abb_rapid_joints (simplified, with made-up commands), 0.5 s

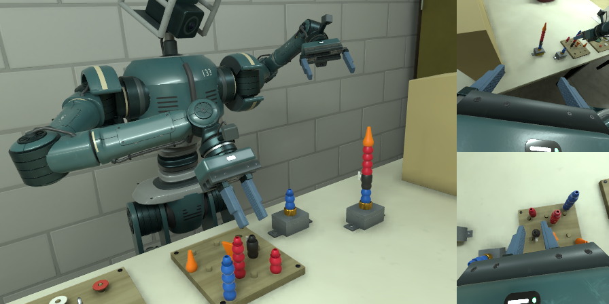R joints 78 33 -78 110 -135 84 68, 539 -81 1094, 63 7 -77, 12 -99 1, 33. L joints 91 136 -56 135 -45 62 -27, 264 383 1291, 75 -35 -56, -47 -88 -8, 110. Torso joints 492. Base. Camera 1020 -380 1388, -84 46 -29, 50 87 -7
T_ROB_R: MoveAbsJ [77.9,32.5,-78.3,110.2,-134.8,84.0,68.3], v10, fine, tool0;
T_ROB_R: g_MoveTo 32.7;
T_ROB_L: MoveAbsJ [90.9,136.2,-55.6,134.6,-44.7,62.0,-27.4], v10, fine, tool0;
T_ROB_L: g_MoveTo 110.0;
Set_torso [492.3];
Set_base [0.0,0.0,0.0];

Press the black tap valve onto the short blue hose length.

T_ROB_R: MoveAbsJ [73.3,32.8,-82.2,109.1,-140.8,79.4,70.5], v150, fine, tool0;
T_ROB_L: MoveAbsJ [90.9,136.2,-55.7,134.6,-44.7,61.9,-27.5], v10, fine, tool0;
Set_base [0.0,-0.2,0.0];
